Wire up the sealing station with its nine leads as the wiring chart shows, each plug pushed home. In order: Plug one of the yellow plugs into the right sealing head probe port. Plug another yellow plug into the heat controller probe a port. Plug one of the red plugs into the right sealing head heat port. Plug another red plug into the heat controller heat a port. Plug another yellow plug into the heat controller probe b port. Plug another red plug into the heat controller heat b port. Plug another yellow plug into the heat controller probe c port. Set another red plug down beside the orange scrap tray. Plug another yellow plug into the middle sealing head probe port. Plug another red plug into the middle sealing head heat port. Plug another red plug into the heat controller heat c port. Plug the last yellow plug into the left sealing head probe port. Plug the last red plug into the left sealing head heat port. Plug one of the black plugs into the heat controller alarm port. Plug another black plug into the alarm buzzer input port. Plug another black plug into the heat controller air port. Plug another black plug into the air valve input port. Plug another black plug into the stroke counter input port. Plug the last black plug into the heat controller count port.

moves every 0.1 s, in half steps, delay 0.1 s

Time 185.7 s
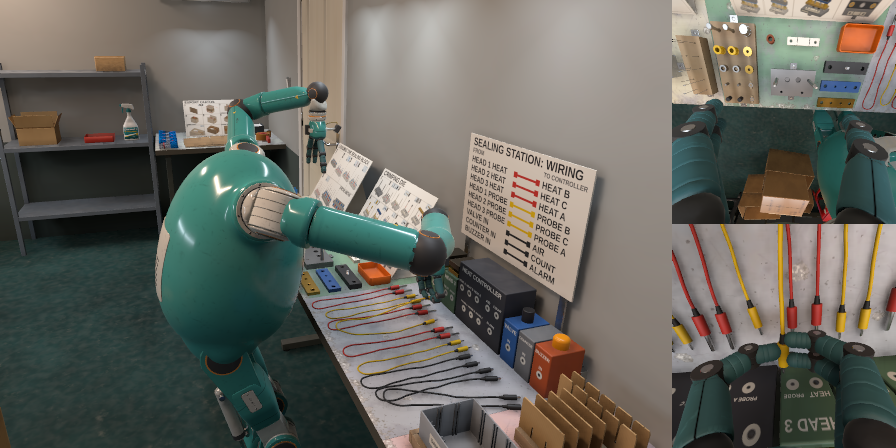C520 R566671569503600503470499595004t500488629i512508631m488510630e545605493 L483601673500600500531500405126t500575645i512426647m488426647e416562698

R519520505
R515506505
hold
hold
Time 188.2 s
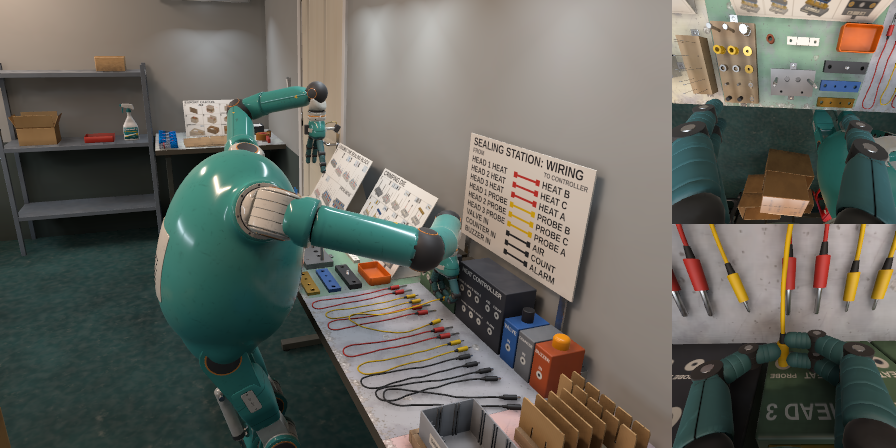C520 R577674574506600502464500593003t500488629i512508631m488509631e546607502 L483600672500600500531500405126t500575645i512426647m488426647e416562698

hold
R521494506
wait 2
R513496504502500498500
R504498501500500500500t500515490i500487492m500487492
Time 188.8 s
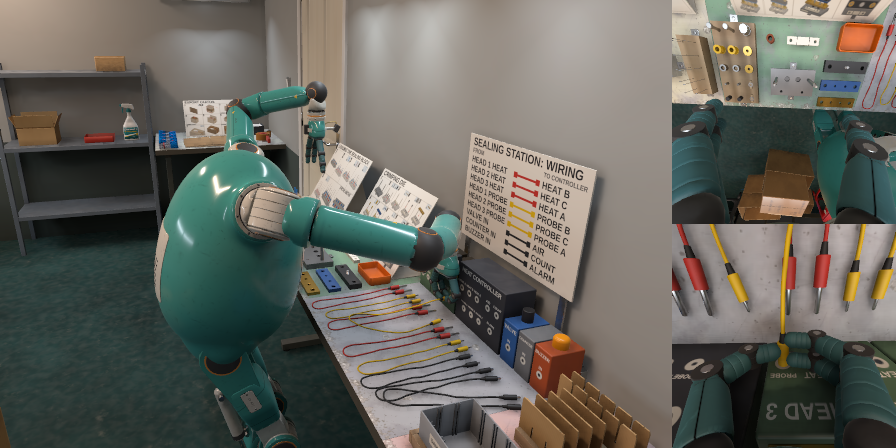C520 R577674574506600502464500593003t500488629i512508631m488509631e546607502 L483600672500600500531500405126t500575645i512426647m488426647e416562698

R500500500t500507496i500494497m500494497
Rt500499500i500501500m500501500
Rt500498500i500502500m500502500
Rt500497500i500503500m500503500
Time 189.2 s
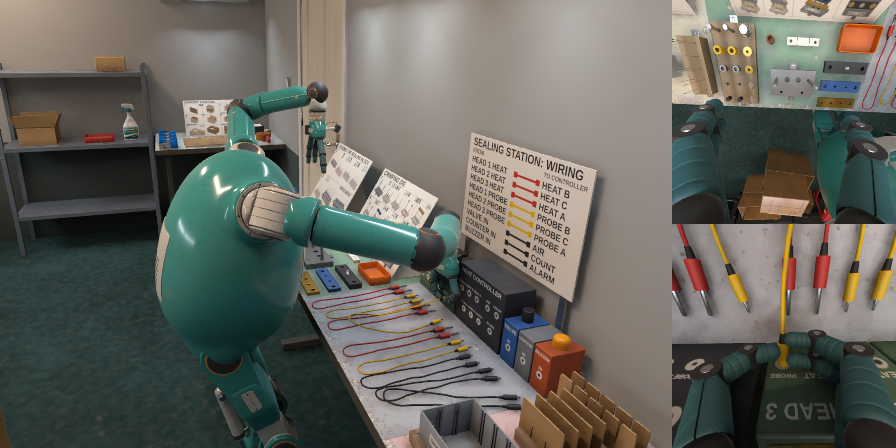C520 R576674574507600503464500593005t500487629i512509631m488510631e546606502 L483601673500600500531500405126t500575645i512426647m488426647e416562698

Rt500496500i500504500m500504500
Rt500494501i500508500m500506500
Rt500496500i500507499
Rt500499500
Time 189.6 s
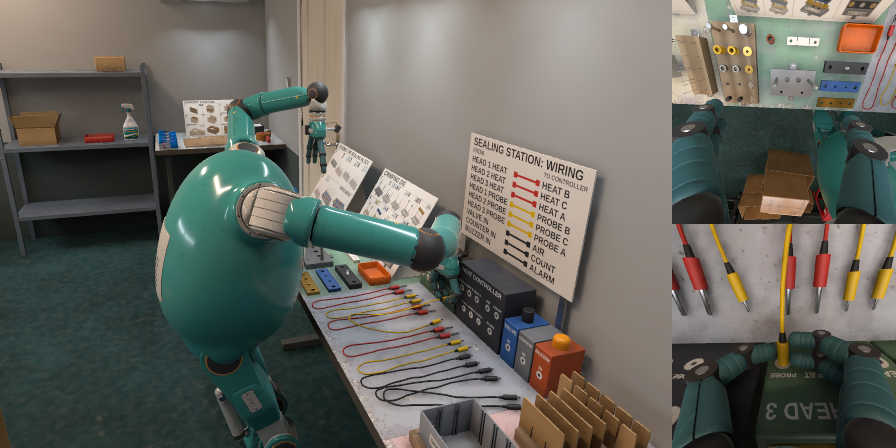C520 R577674574506600503464500593014t500483630i512514631m488514631e546607502 L483601673500600500531500405126t500575645i512426647m488426647e416562698

Ri500501500
hold
R498494500
R498486498
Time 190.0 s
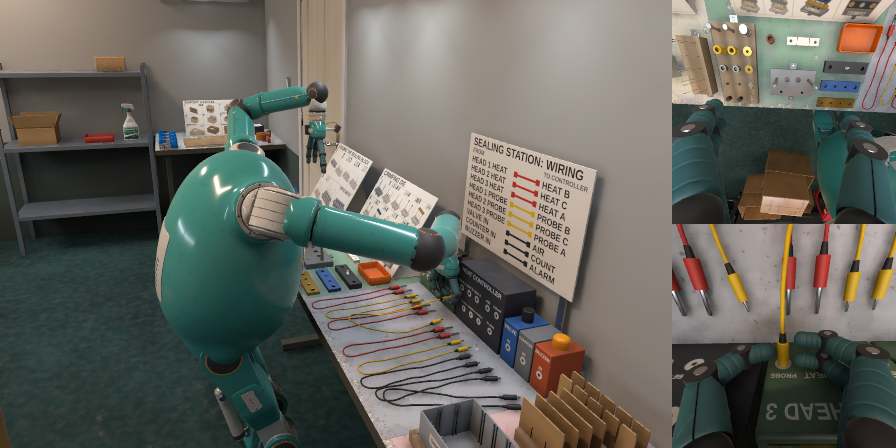C520 R577674574506600502464500593019t500481630i512518631m488517631e546607502 L483601673500600500531500405126t500575645i512426647m488426647e416562698

R492476491498496500500e504480489
R484470480496494501500
R473476464490486500500
R466486447486480501500
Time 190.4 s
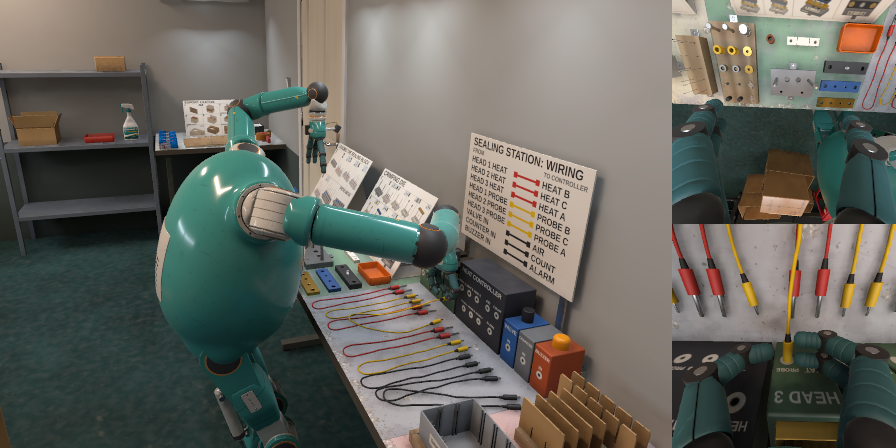C520 R574669571506600501461502592019t500482630i512518631m488517631e546603499 L483601673500600500531500405126t500575645i512426647m488426647e416562698

R467496443484478501500
R471500450486482501500
R479500465490488500500
R486500478492492499500
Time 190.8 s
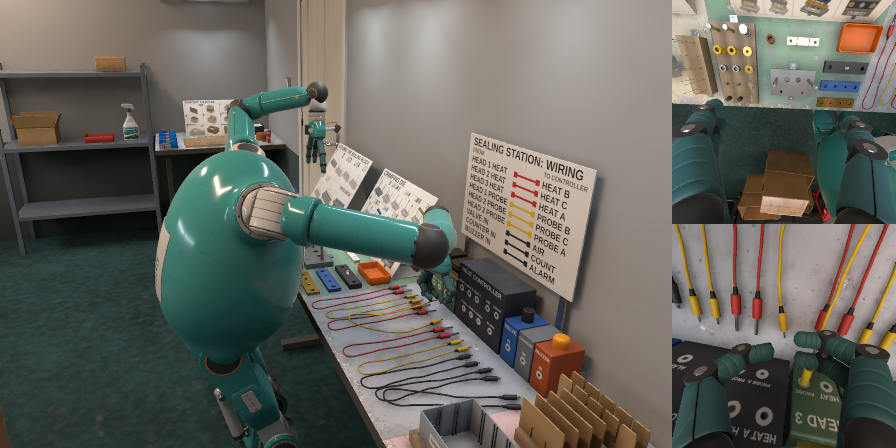C520 R568668559508599491448512585019t500482630i512518631m488517631e545600492 L483601673500600500531500405126t500575645i512426647m488426647e416562698

R494500489
R499500496498498500500
hold
R500500500
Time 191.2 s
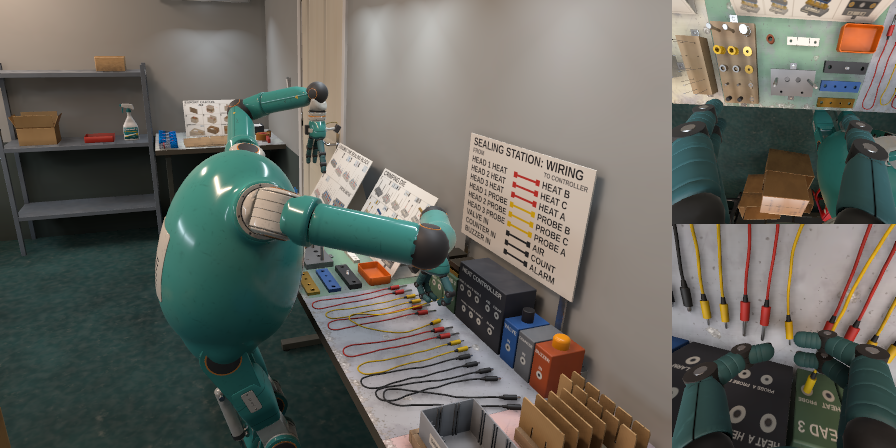C520 R567668557509599489446514583019t500482630i512518631m488517631e545600490 L483601673500600500531500405126t500575645i512426647m488426647e416562698

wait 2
R500506500502500502500
R502516498507500505500
R503532495512498508500
R504544497516498509500
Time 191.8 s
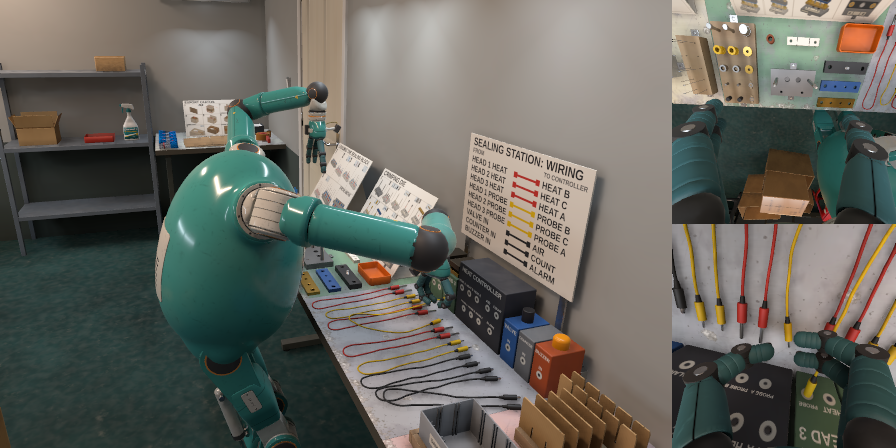C520 R567671557506599492445510583019t500482630i512518631m488517631e545601489 L483601673500600500531500405126t500575645i512426647m488426647e416562698

R502550498514498508500
R502546498509500504500
R500534500
R500522500502500502500
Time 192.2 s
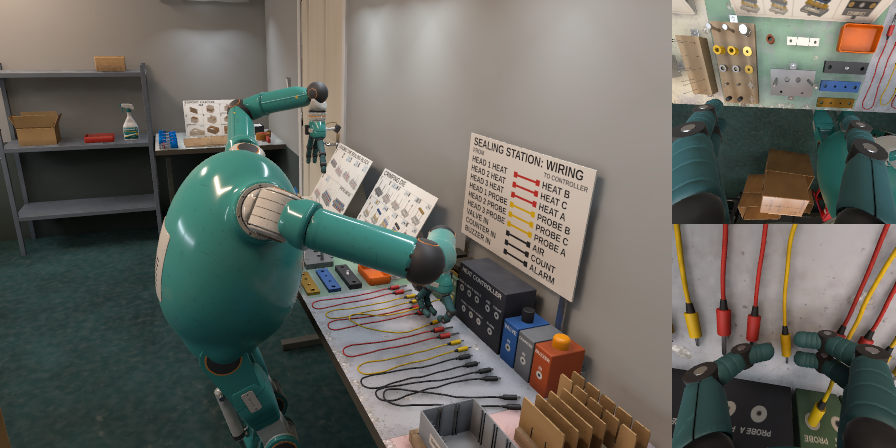C520 R567680557501600500444501583019t500482630i512518631m488517631e543607486 L483601673500600500531500405126t500575645i512426647m488426647e416562698

R501512496
R504504491
R508502486
R510502486500500498500
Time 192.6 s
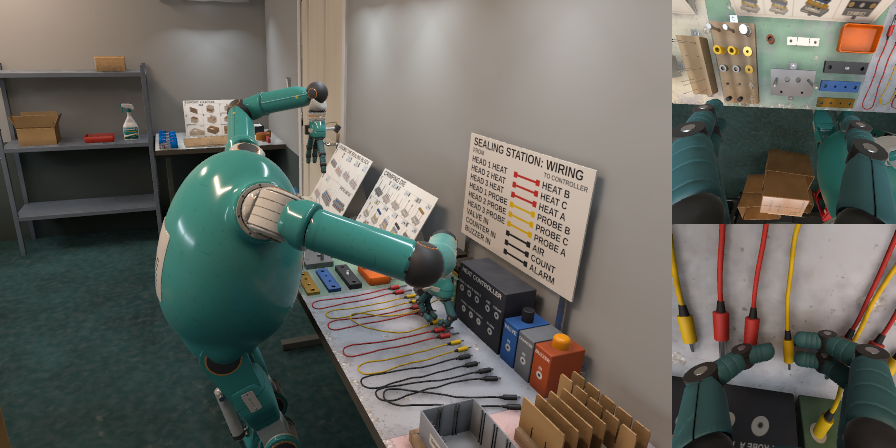C520 R568682556500600500444500583018t500482629i512518631m488517631e542608485 L483601673500600500531500405126t500575645i512426647m488426647e416562698

R503504495491500494500t500499500
R495506505481500487500
R494506511479500485500e513494540
R497506509481500487500
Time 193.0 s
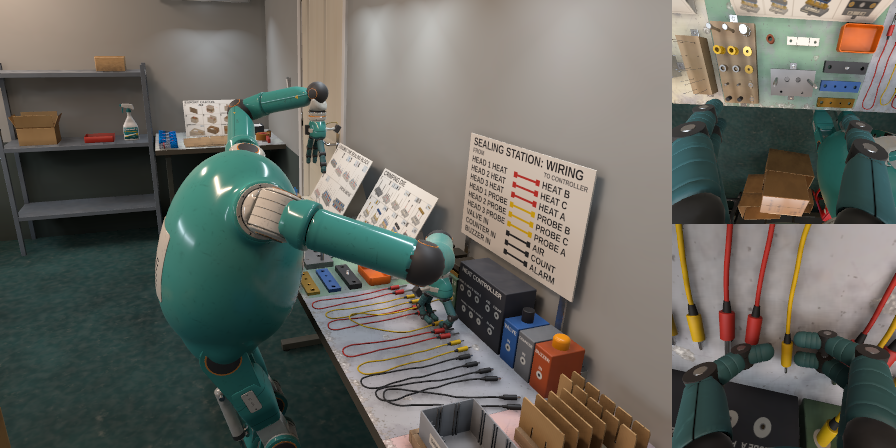C520 R568683555507599492444510582019t500481629i512518631m488517631e543608487 L483601673500600500531500405126t500575645i512426647m488426647e416562698

R499504504488500492500
hold
R500502500498500500500
hold
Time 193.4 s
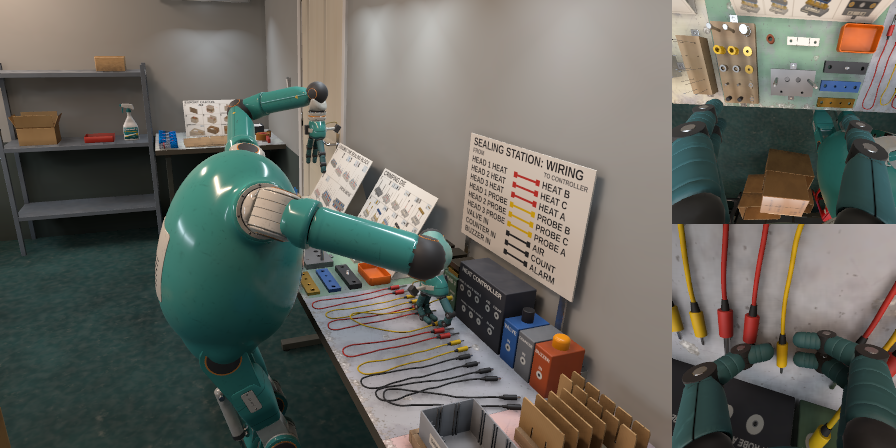C520 R568684556512598485445519582018t500481629i512517630m488517630e544607492 L483601673500600500531500405126t500575645i512426647m488426647e416562698

Ri500501501m500502501
Ri500502501
R502504500
R504504501t500504501i500497501m500497501
Rt500505500i500496500m500496500
Rt500505500i500495500m500496500
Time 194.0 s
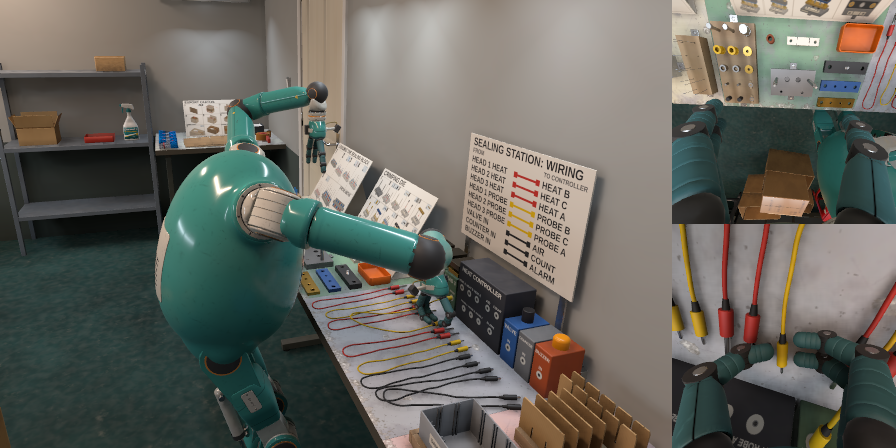C520 R568684556511598485445519581017t500482629i512516630m488516630e544607493 L483601673500600500531500405126t500575645i512426647m488426647e416562698

Rt500504500i500495500m500495500
R502502500t500498500i500496501
Ri500496501m500496501
Ri500495500m500495500
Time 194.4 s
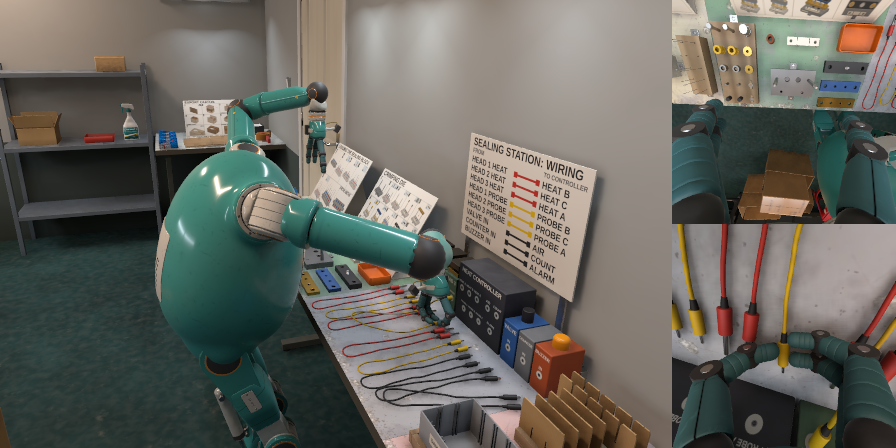C520 R568684556511598485445519581008t500486630i512511630m488511630e544607493 L483601673500600500531500405126t500575645i512426647m488426647e416562698

Ri500495500m500495500
Ri500495500m500495500
Ri500500499m500498500
Rt500509496i500495497m500495497
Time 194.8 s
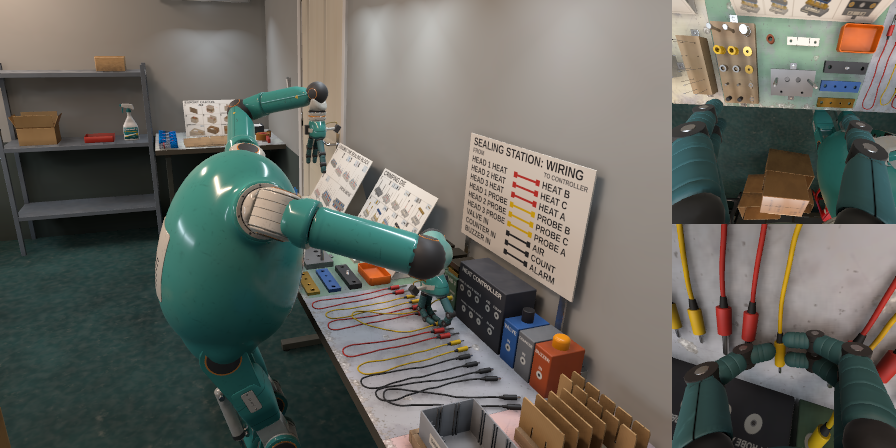C520 R568684556511598485445519581007t500483630i512506631m488507631e544607493 L483601673500600500531500405126t500575645i512426647m488426647e416562698

Rt500516491i500490493m500490493
Rt500520487i500485490m500486490
R500494500
R500484502
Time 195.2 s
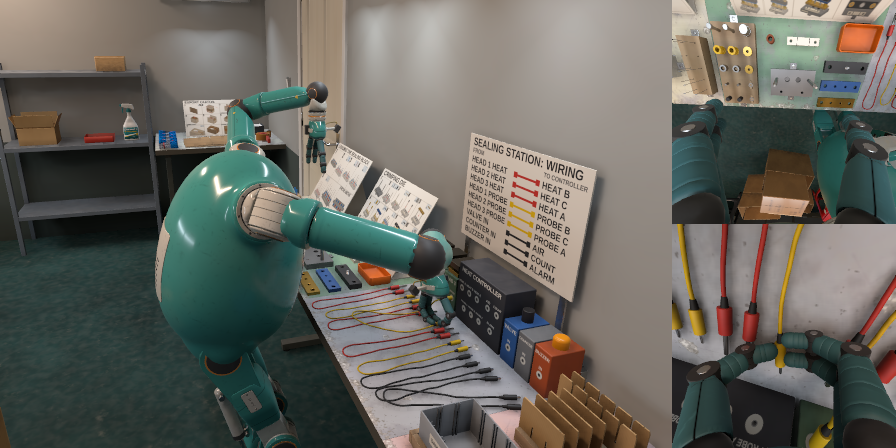C520 R568684556511598485445519581004t500485630i512506630m488507631e544607493 L483601673500600500531500405126t500575645i512426647m488426647e416562698

R500468502502502500500t500519487m500485490
R500456502504506501500i500485490
R502448500511516504500
R506446499515522505500
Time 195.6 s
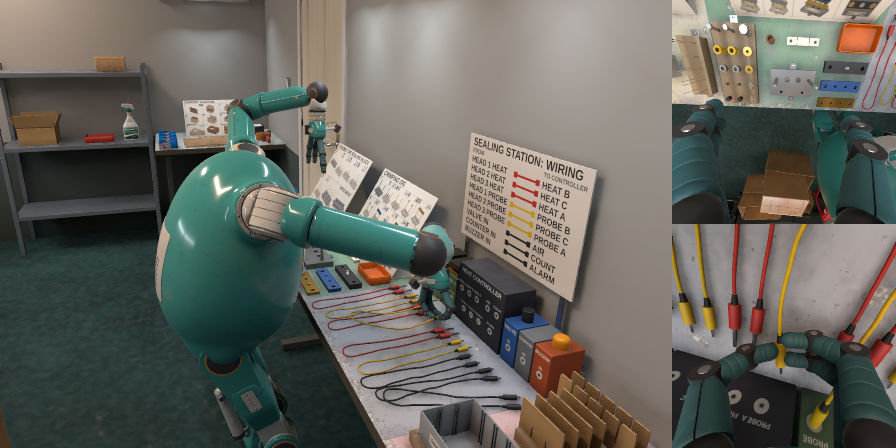C520 R568678556511598486447518583003t500486630i512506631m488507631e545604492 L483600673500600500531500405126t500575645i512426647m488426647e416562698

R517464495519526507500
R527490493519524505500
R530516495515520503500
R525526504511514502500
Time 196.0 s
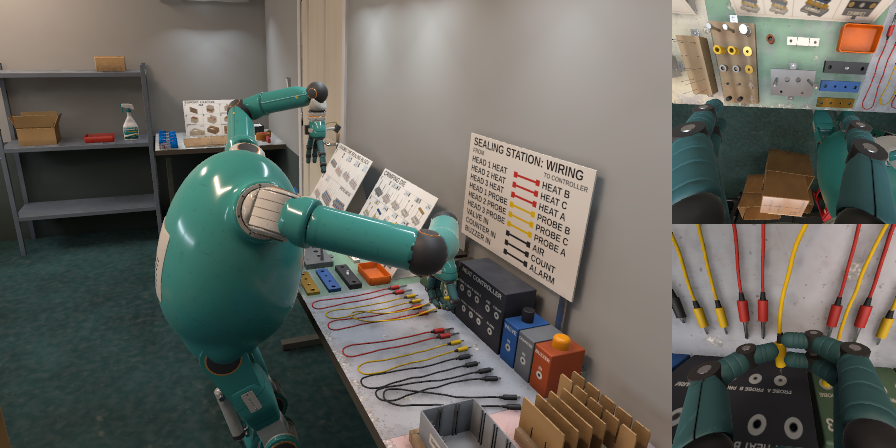C520 R572671555505600497461504592003t500486630i512506631m488507631e543602486 L483601673500600500531500405126t500575645i512426647m488426647e416562698

R518522507
R513508506
R509500503
hold
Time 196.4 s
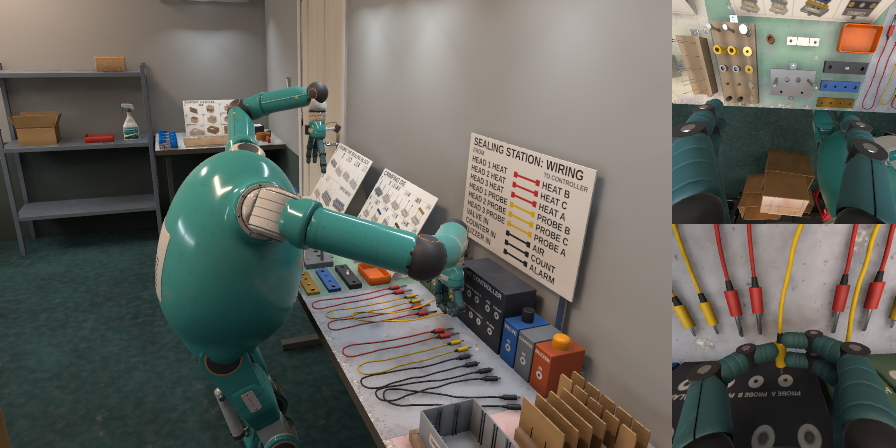C520 R576674557504600502467500594003t500486630i512506631m488507631e543605487 L483601673500600500531500405126t500575645i512426647m488426647e416562698

hold
hold
R504502501500498500500
R507502505500496502500
R507502507498494502500
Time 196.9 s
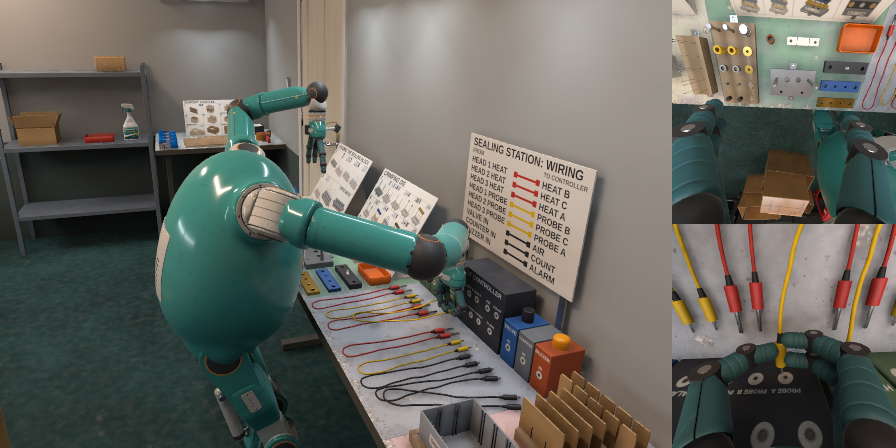C520 R577674557504600502466500594003t500486630i512506631m488507631e543605487 L483601673500600500531500405126t500575645i512426647m488426647e416562698

R507500507498494502500
R509500504
R511500504
R511500504
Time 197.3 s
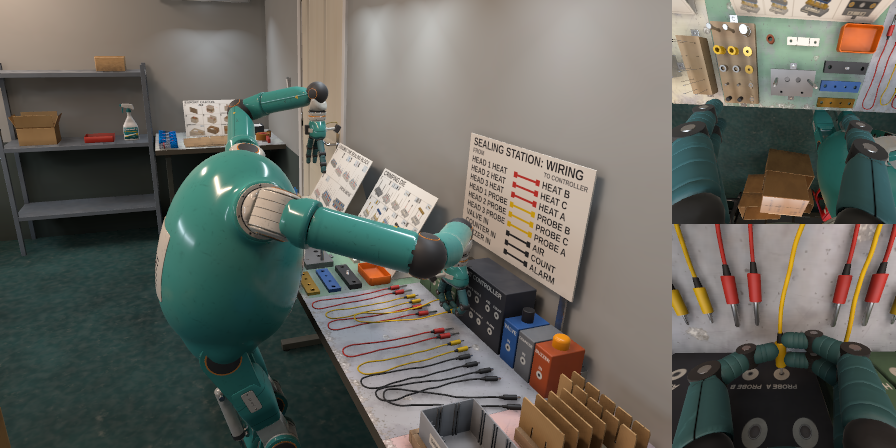C520 R578675558502600501463500593003t500486630i512506631m488507631e544605490 L483601673500600500531500405126t500575645i512426647m488426647e416562698

R513500504
R515498503
R517498503502500498500
R517498503503500493500
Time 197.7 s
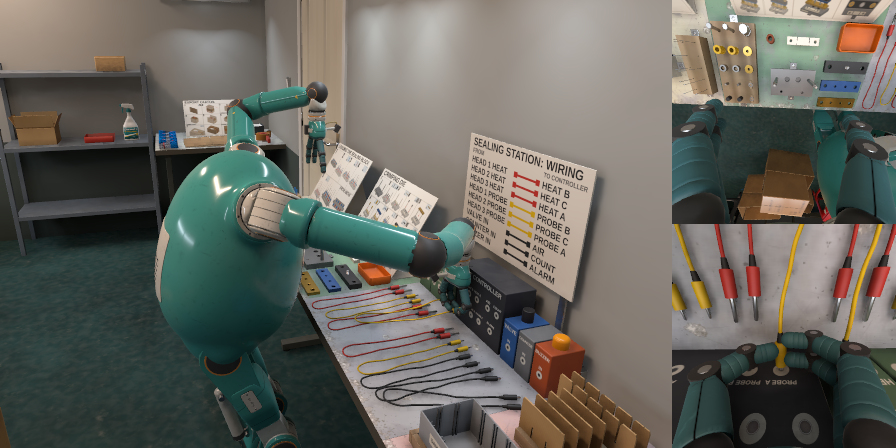C520 R580675559502600501463500593003t500486630i512506631m488507631e544605491 L483600673500600500531500405126t500575645i512426647m488426647e416562698

R521496504504500489500
R523494506
R528492507
R532492508
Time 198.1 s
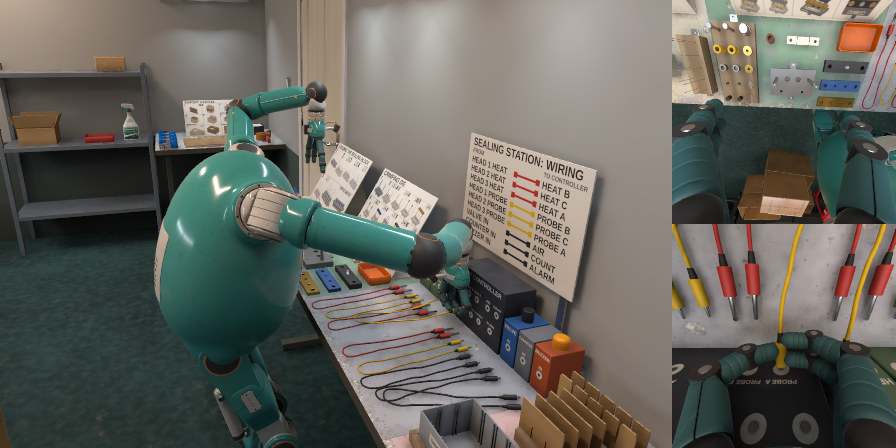C520 R580675559505600502463500593003t500486630i512506631m488507631e544605490 L483600672500600500531500405126t500575645i512426647m488426647e416562698

R536490510
R504502501500500500500
R502502500502500498500
R496504499500500500500
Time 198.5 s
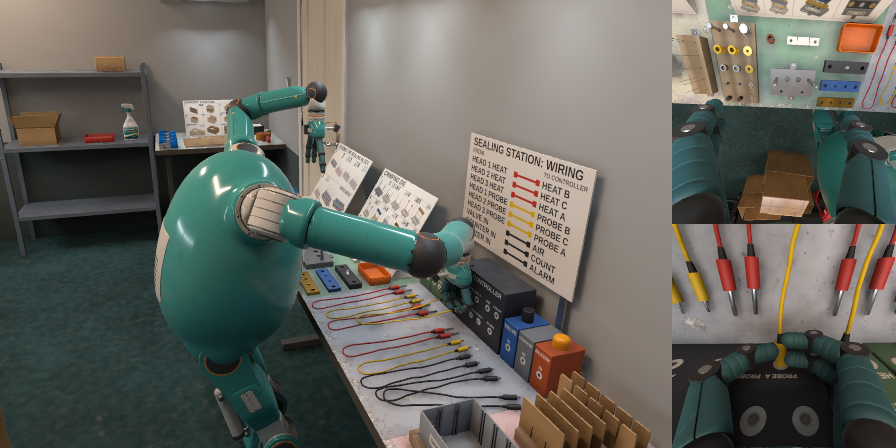C520 R581674559506600502463500593003t500486630i512506631m488507631e544605491 L483600673500600500531500405126t500575645i512426647m488426647e416562698

hold
hold
hold
R496502499500500500500t500516490i500487492m500486492
R496500499502500498500t500507496i500494497m500494497
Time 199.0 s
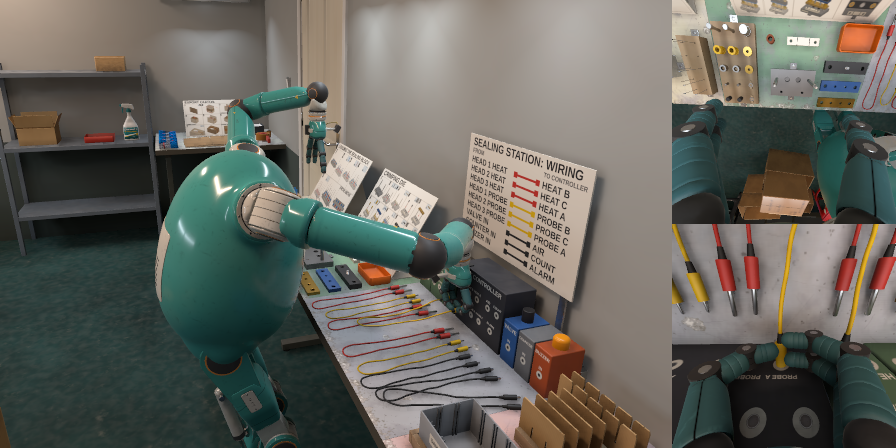C520 R581674559506600502463500593003t500486630i512506631m488507631e544605490 L483601673500600500531500405126t500575645i512426647m488426647e416562698

Rt500499500i500501500m500501500
Rt500498500i500502500m500502500
Rt500497500i500503500m500503500
Rt500496500i500504500m500504500
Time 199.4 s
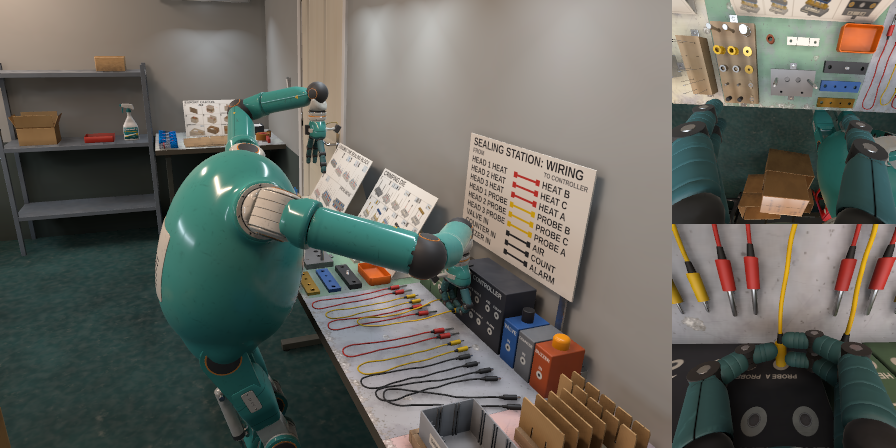C520 R581674559507600503463500593006t500485630i512507631m488508631e544605489 L483601673500600500531500405126t500575645i512426647m488426647e416562698

Rt500493500i500510500m500510499
Rt500495499m500508499
Rt500500499
Rt500503500m500501500
